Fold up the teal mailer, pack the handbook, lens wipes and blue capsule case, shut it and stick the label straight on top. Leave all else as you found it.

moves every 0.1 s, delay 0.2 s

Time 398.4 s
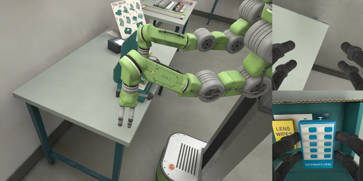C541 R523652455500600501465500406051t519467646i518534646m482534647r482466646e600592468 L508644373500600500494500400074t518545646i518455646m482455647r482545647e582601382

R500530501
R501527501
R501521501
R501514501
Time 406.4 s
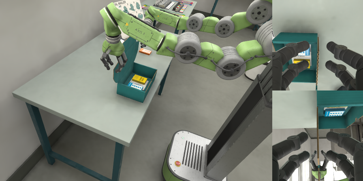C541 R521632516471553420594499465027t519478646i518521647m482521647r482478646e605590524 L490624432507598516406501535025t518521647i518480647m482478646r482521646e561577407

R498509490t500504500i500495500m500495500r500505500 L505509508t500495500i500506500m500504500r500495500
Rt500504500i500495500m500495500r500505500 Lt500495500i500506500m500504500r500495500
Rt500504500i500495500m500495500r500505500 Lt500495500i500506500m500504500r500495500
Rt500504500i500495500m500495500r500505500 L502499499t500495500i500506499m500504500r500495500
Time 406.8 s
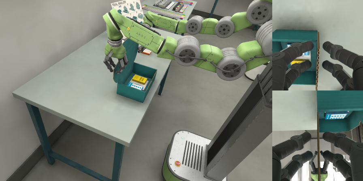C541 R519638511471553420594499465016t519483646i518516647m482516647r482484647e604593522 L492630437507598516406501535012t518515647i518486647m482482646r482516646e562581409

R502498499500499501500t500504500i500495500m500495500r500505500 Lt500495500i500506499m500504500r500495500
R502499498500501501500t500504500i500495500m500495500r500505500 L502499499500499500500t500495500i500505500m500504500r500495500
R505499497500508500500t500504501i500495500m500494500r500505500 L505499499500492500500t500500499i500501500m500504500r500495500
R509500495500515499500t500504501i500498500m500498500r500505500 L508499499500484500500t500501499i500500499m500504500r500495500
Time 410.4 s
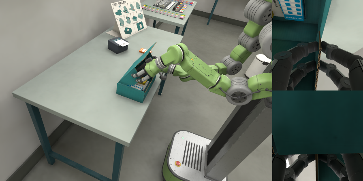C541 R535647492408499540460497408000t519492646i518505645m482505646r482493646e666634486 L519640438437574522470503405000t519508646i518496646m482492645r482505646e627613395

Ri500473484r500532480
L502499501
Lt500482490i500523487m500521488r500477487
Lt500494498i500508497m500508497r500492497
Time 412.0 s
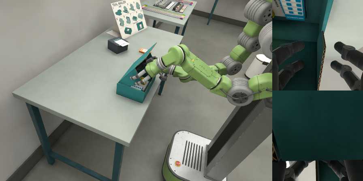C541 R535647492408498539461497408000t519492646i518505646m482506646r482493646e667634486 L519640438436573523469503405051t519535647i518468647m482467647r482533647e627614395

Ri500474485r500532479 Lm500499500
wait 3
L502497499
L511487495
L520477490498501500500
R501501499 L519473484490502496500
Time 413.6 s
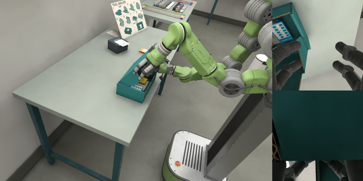C541 R536647492408498539461497408000t519492646i518505646m482506646r482493646e667634486 L523624424457590507438476425055t519536646i518465647m482465646r482535647e613606399

L489485490493531489500
L491482497493530492500
L496479507493530496500
L507473528493528504500
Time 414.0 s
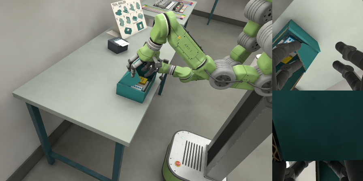C541 R536647492408498539461497408000t519492646i518505646m482506646r482493646e667634486 L518618419477596513409483462055t519536646i518465647m482465646r482535647e598596399

L516469547493525512500
L522466557493524517500
L520470558494523516500
L509488558496518509500
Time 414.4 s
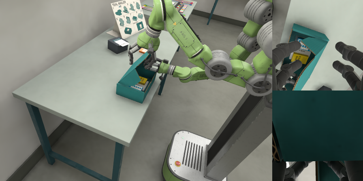C541 R535647491408498539461497408000t519492646i518505646m482506646r482493646e667634486 L519608429478597511403477503055t519536646i518465647m482465646r482535647e595589404

L496508558497513502500
Re500501500 L492523551497508496500e485497525
L495530541497504492500
L508530520497502489500
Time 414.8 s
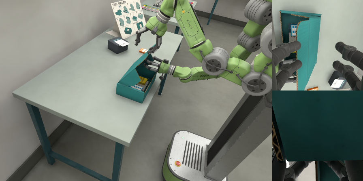C541 R536647492408498539461497408000t519492646i518505646m482506646r482493646e666634486 L523602453467594511412465531055t519536646i518465647m482465646r482535647e595591415

Re499501500 L518527501496500487500e504492499
L520530492495500486500e503493496
Re498499500 L514533493495500485500e496494500
Re498500500 L505534497495500485500e487492505
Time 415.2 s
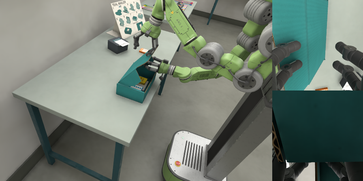C541 R535648492408498539461497408000t519492646i518505646m482506646r482494646e667635486 L525614463481598507409480536055t519536646i518465647m482466646r482535647e593588419

Rt499522487r500530481 L497533500495499486500i500497501m500495501
L492529502495499489500i500497501
L491526503496499492500i500497501m500495502
L489523504497500492500i500498501
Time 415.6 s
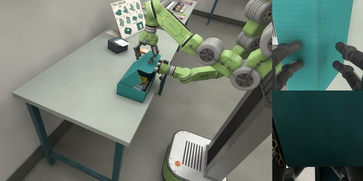C541 R536648492408497539461497408000t519492646i518505646m482506646r482494645e667635486 L528626462503600499407503537054t519536646i518466646m482467646r482535647e589583421

L488520503497500491500
L491513501
Li500505501m500504500
L500506499500499501500i500508501m500507500
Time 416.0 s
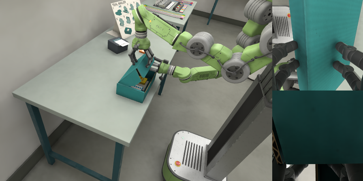C541 R536648492408498539461497408000t518493646i518505646m482506646r482494646e667635486 L524634464517598493409518537061t519536646i518459647m482459647r482535647e578580427

Li500510500m500509500
Li500511500m500511500
R500500500500500500500 Li500512500m500512500
Li500513500m500513500
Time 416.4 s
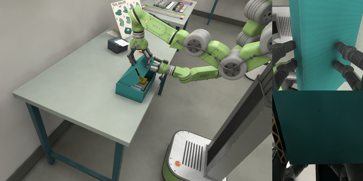C541 R535648492408498539461498408000t518493646i518505646m482506646r482494646e666635486 L523635464519598492409521536062t519536646i518458647m482457647r482535647e576579428

Li500513499m500513499
Li500513499m500513499
Rt500519489i500477487m500473484r500527484 Li500509499m500508499r500499499
R502498498t500508496i500490496m500488495r500512495 Lt500491499i500514498m500514498r500486498
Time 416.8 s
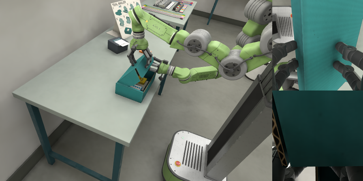C541 R535648492408497540460498408000t518493646i518505646m482506646r482494646e666635486 L523635464519598492409520536060t519536646i518460647m482460647r482536647e577579428

R502497498498499499500t500499500i500500501m500500501r500500501 Lt500483497i500524495m500524495r500475494
Rt500499500i500501500m500501500r500499500 Lt500480495i500529493m500530493r500471492
Rt500499499i500502499m500502499r500499499 Lt500488497i500522496m500522496r500479495
Rt500499499i500502499m500502499r500499499 Lt500495499i500512499m500512499r500488498
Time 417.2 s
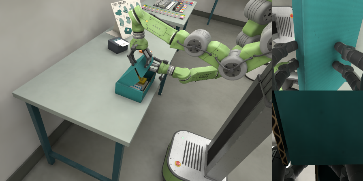C541 R535648492408497540460498408000t518491646i518506647m482507647r482492647e666635486 L523635464518598492409520536055t519533646i518462646m482461646r482534646e577579428

Rt500497500i500505500m500505500r500497499 Lt500500501i500504501m500504501r500495500
Rt500489500i500512501m500514500r500489500 Lt500502501i500500501m500501501r500499501
Rt500483500i500516501m500521500r500484500 Lt500503501i500499501m500499501r500501501
Rt500489501m500522500r500488501 Lt500504501i500498501m500499501r500503501
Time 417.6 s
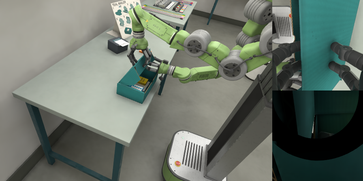C541 R535648492408498539461498408004t518488646i518509646m482508646r482489646e666635486 L523634464517598493409519537043t519528645i518469645m482468645r482528645e577580427

Rt500497501m500518500 Lt500504501i500498500m500499500r500504501
Rt500501500m500513499 Li500499500m500499500r500504501
Rm500508500 Lt500502500
Rm500504500 Li500500501m500501500
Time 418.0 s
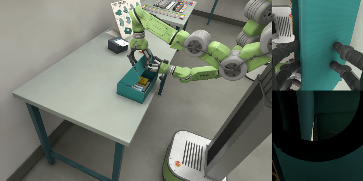C541 R536648492408497539461498408033t518474647i518524647m482528646r482475647e667635486 L523635464517598493409519536053t519532646i518464646m482463647r482531646e577580427

Rm500501501 Lm500501500r500501500
Rm500498501 Li500503500m500504500r500499500
R501499499m500497501 Lt500496499i500509498m500510499r500494499
R512500494m500496501 Li500510498
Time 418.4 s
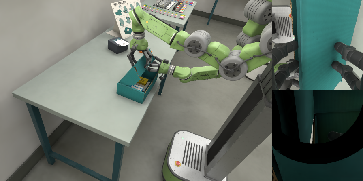C541 R536647492408498539461497408033t518475646i518524647m482533646r482475647e667635486 L523636464518598492409519536057t519534646i518461647m482460646r482533646e577580427

R525500488499501499500m500495501 Lt500496500i500508499
R535499485499502498500m500496500 L501502498m500508500
R538497487499502497500m500496500 Li500506500m500506500r500496500
R537492502498502489500m500497499 L505506497502500505500t500499500i500503500m500504500r500498500
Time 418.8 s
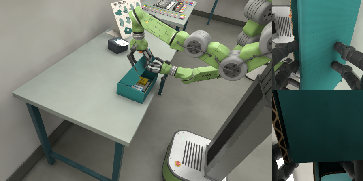C541 R540648490408499539461497408033t518475646i518524647m482529647r482475647e670634487 L523636464518598493409519536054t519533645i518463646m482462646r482532646e577580427

R534485519496501479500 L510512495505500511500i500501500m500502500r500499500
R530479530495501473500 L514515493506499514500t500501500i500499500m500501500r500501500
R527477533495501471500 L515516493506499515500m500499500r500503501
R519481535495501470500 L513517494506499515500t500502501i500499500
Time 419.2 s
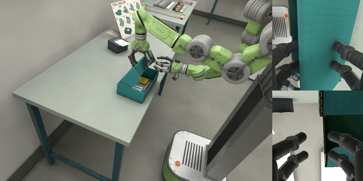C541 R555645490410515542458501409033t518475646i518525647m482526647r482475647e683631493 L524637464510599496408511537052t519532646i518465646m482463646r482531646e582586424

R511486538494501469500 L511518494506500515500t500500501m500501500
R500493543494500469500 L509519495506500515500t500497500i500505500m500506500r500496500
R491500546495499469500 L508520496506499515500t500495499i500508499m500509499r500493499
R486502549495500469500 L507521496506499515500
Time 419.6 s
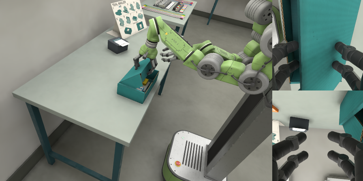C541 R564638505425553540460511409033t518475646i518525647m482525646r482475647e684625488 L529643462488599505408487537057t519535646i518462646m482461646r482534646e598602416

R485502550494500469500 L507520496506500515500m500506500r500495500
R486502550494500470500 L505515497504500510500t500499500i500502500m500503500r500498500
R487502549495500470500 L503509498t500500501i500499500m500501500r500500501
R492501533497500479500 Lt500501501m500500499
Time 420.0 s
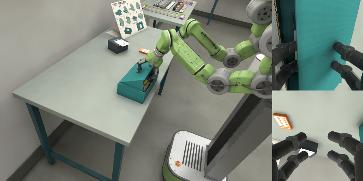C541 R560639525454583533468520407033t518475646i518525647m482525646r482475647e656621488 L532649461466593514414463534051t519532645i518465646m482464646r482532646e612614407

R497500514 Li500499501m500499500r500501501
R502501501500500498500 Lt500501500
L501502498500500500500i500502500m500502500
Lt500497500i500506499m500507500r500496500
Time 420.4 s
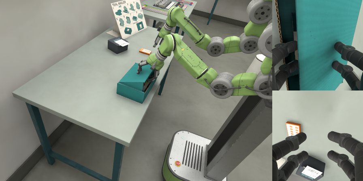C541 R557640539480594528475523406033t518475646i518525647m482525646r482475647e636611496 L532651461462591515415459534056t519534646i518462647m482461646r482534646e615615406

R500501499 Lt500494499i500509499m500510499r500492499
Lt500495499i500507499m500507499r500493499
L500502498499499498500t500498500i500501500m500501500r500497500
L502502498498499496500t500502500i500497500m500497500r500502500
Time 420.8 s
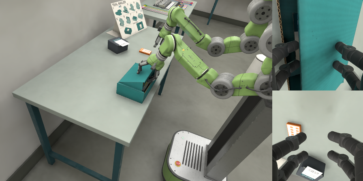C541 R557640538480594529475523406033t518475646i518525647m482525646r482475647e636612496 L532651460462591516415459534056t519535646i518463647m482462647r482535647e615616405

L503503497498499494500t500503500i500496500m500496500r500503500
L503503497497500493500t500503500i500497500m500497500r500502500
L502502497497500493500t500502500i500498500m500498500r500502500
L502502497498500494500t500503500i500497500m500497500r500503501
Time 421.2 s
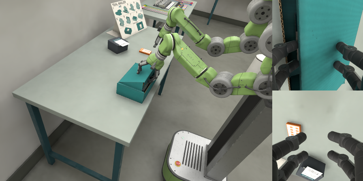C541 R557640538480594529475523406033t518475646i518525647m482525646r482475647e636612496 L533651460465593514414463534062t519538646i518460647m482459647r482537646e613615406

L503503497498499495500t500509501i500492500m500491500r500510501
L504504497498499496500t500512500i500490499m500490499r500512500
L504505497499499496500t500511500i500492499m500492499r500512499
L504506497499500497500t500507500i500498500m500499500
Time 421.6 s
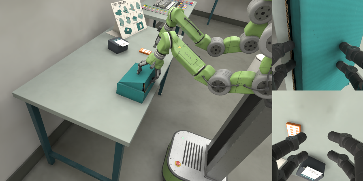C541 R557640539480594529475523406033t518475646i518525647m482525646r482475647e636612496 L534651460472595511411470535074t519544646i518453647m482452647r482544647e611613408

L505507497i500502500m500503500r500504500
L505509497t500498500i500501500m500501500
L504510497t500488500i500508500m500508500r500489501
L503510498t500486500i500509500m500509500r500486501
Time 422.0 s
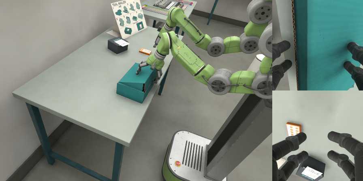C541 R557640538480594529475523406033t518475646i518525647m482525646r482475647e636612496 L536653459475596510411473536092t519556646i518448647m482447646r482556646e611613408

L502510498m500508501r500487501
L502510497t500491500i500507500m500506500r500490500
L502510497t500492500i500508500m500507500r500488500
L502510498t500492500i500509500m500509500r500486500
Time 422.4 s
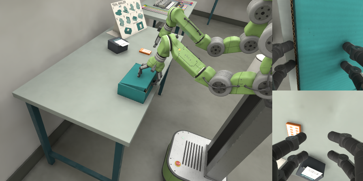C541 R557640538480594529475523406033t518475646i518525647m482525646r482475647e636612496 L537656459475596510411473536076t519547646i518455646m482454646r482549647e613614407

L502512498t500490500i500510500m500510500r500484500
L502513498t500493500i500506500m500506500r500488500
L501513498t500495500i500503500m500503500r500491500
L501511498t500496500i500501500m500501500r500492500
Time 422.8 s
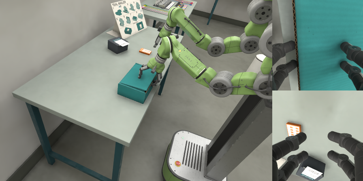C541 R557640538480594529475523406033t518475646i518525647m482525646r482475647e636612496 L538657458474596510411472536070t519544647i518458646m482457647r482549647e613614406

L501496496499499497500t500497500i500499500m500499500r500494500
L501474494499498496500t500498500m500499500
L501452488498495495500t500505500i500495500m500496500r500501500
L503441482497492493500t500505500i500496500m500497500
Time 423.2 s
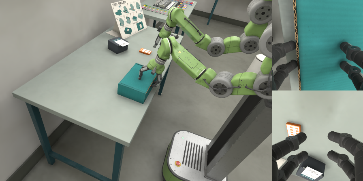C541 R557640539480594529475523406033t518475646i518525647m482525646r482475647e636612496 L538658458476596510410474536069t519542647i518458646m482457646r482546646e613614406

L504455485498493494500t500507500i500494500m500494500r500506500
L502479492
hold
hold
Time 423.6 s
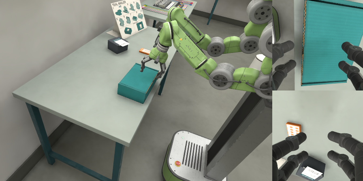C541 R557640538480594529475523406033t518475646i518525647m482525646r482475647e636612496 L539639453482598506406481529078t519547647i518453646m482453646r482547647e609604408

hold
hold
L501499499
hold
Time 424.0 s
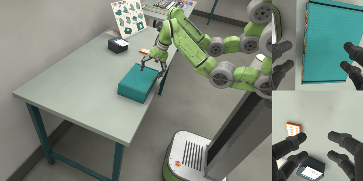C541 R557640539480594529475523406033t518475646i518525647m482525646r482475647e636612496 L539638452483598505406483528083t519550647i518451646m482450646r482550647e609603408

hold
hold
R489498504493514502500t500504500i500496500m500496500r500504500 L492501486499489493500
R478497509485527504500t500504499i500493498m500494499r500507498 L483502472498478487500
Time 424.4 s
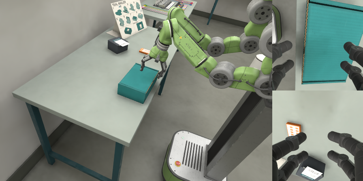C541 R557640538480594529475523406033t518475646i518525647m482525646r482475647e636612496 L539638452483598505406483528083t519550647i518451646m482450646r482550647e609603408

R472496512481533505500t500514495i500478492m500480493r500521492 L478503464498472487500
R472498511482533507500t500501500i500497499m500498499r500503499 L479504461499470491500
R474496511483534509500t500509498i500488496m500488496r500512496 L481503458500469496500
R476496510484534511500t500495503i500511504m500509504r500490504 L484502456500468499500
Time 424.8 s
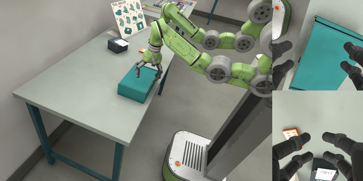C541 R548640542484597516442503419010t518484644i518511643m482513643r482488643e627605502 L532639441498600500400498498083t519550647i518451646m482450646r482550647e602597408

R477496509486534514500t500495502 L487502455500468500500
R476497509488534516500 L489503455500468500500
R475497509491533517500i500504501r500496501 L490503455499469501500
R474498509493533518500e501504500 L490503455499469501500e495505487
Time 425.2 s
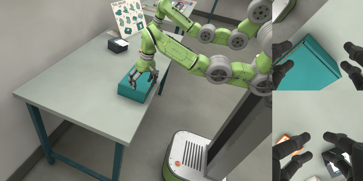C541 R537639546473596505412477458022t518480646i518519646m482519646r482481646e621598508 L525640423501600501411501454083t519550647i518451646m482450646r482550647e598594403

R474498508495533519500e503502497 L492503455499468500500e495507487
R475499507497534520500 L495504454499468500500
R475497506500534521500 L498503453499468500500
R475499506503534520500 L500503453500469500500
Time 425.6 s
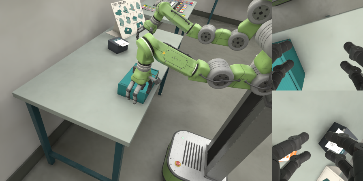C541 R525638550454588513412453505025t518479647i518521647m482521647r482479646e621599508 L521642404501600500441501419083t519550647i518451646m482450646r482550647e596596397

R474498506505534520500 L501503453500468501500
R475498505506531519500 L502503457499470501500
R484498502505520512500 L502502473499481500500
R494499500503508505500 L501500490
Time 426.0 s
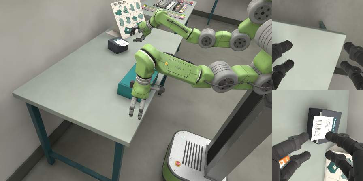C541 R514637554445573541440431541025t518479647i518521647m482521647r482479646e621603503 L521644385500600501484501401083t519550647i518451646m482450646r482550647e596595391

hold
hold
hold
Re499512500
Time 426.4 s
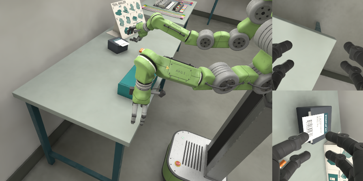C541 R511637554445567550450426545025t518479647i518521647m482521647r482479646e618604500 L521644380500600500495500400083t519550647i518451646m482450646r482550647e596595389

Re498511501 L501499501e499499500
R501499500e498506501 Le499501500
hold
hold
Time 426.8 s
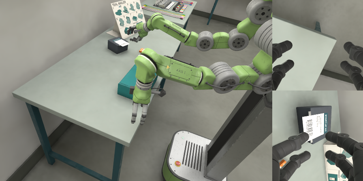C541 R511637554445567550450426545025t518479647i518521647m482521647r482479646e618607500 L521644380500600500494500400083t519550647i518451646m482450646r482550647e596594389

hold
hold
R501519500506500508500
R501538500513501515500
R502549500516501517500
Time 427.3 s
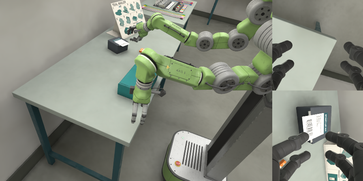C541 R511637555445567550450426545025t518479647i518521647m482521647r482479646e618607500 L521644380500600500494500400083t519550647i518451646m482450646r482550647e596595389

R499543502516500518500
R493536505513499514500
R487524509509499510500
R485512512505499506500
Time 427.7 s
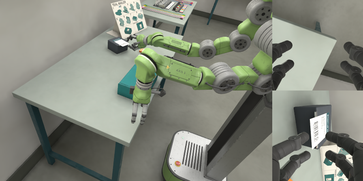C541 R510653556434543562468410529026t518479647i518521647m482521647r482479646e626619497 L521644380500600500494500400083t519550647i518451646m482450646r482550647e596595389

R487507512
R489501512
R492500510
R495499506 L502499500
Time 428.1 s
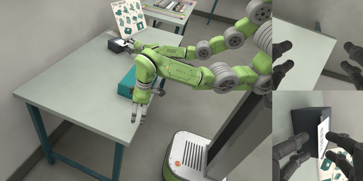C541 R504660560430531564477405521026t518479647i518521647m482521647r482479646e620620499 L521644380500600500494500400083t519550647i518451646m482450646r482550647e596595389

hold
hold
R502498500
hold
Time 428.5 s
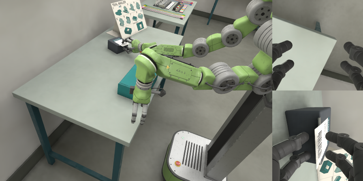C541 R501660563430531564477405521026t518479647i518521647m482521647r482479646e616618501 L521644380500600500494500400083t519550647i518451646m482450646r482550647e596595389

hold
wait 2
R501499501
hold
hold
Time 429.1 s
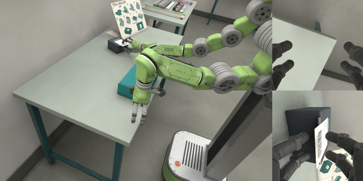C541 R501660563430531564477405521026t518479647i518521647m482521647r482479646e616618501 L521644380500600500494500400083t519550647i518451646m482450646r482550647e596595389

hold
R501498500t500505500i500495500m500495500r500504500
hold
R501499500t500505500i500495500m500495500r500505500
Rt500505500i500495500m500494500r500505500
Rt500505500i500495500m500495500r500505500
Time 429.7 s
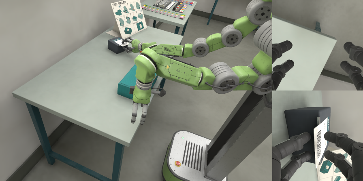C541 R501660563430531564477405521019t518483647i518518647m482518647r482482646e616618501 L521644380500600500494500400083t519550647i518451646m482450646r482550647e596595389

Rt500505500i500495500m500494500r500505500
Rt500505500i500495500m500494500r500505500
Rt500505500i500495500m500494500r500505500
Rt500505500i500495500m500494500r500505500
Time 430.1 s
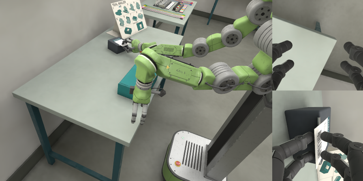C541 R501660563430531564477405521007t518489647i518512647m482512647r482487646e616618501 L521644380500600500494500400083t519550647i518451646m482450646r482550647e596595389

Rt500504500i500495500m500498500r500505500
Rt500502499i500497498m500496498r500502499
Rt500505497i500491495m500490495r500507496
Rt500509495i500486493m500484492r500512494
